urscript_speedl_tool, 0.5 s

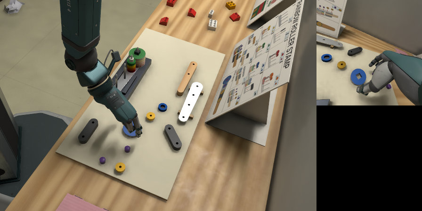R -16 707 499, 16 98 14, 66 0 -75, 48, tips 15 4 125, 15 89 125, 6 44 74. Base. Camera 763, 7 78 63, 100 -10 0

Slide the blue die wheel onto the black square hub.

speedl(in_tool([0.010, 0.000, 0.042, 0.01, 0.00, -0.04]), a=5)
rq_move(133)
set_thumb([0.000, 0.004, 0.000])
set_index([0.000, -0.005, 0.000])
set_middle([0.000, 0.000, 0.000])
set_base([0.000, 0.000, 0.000])
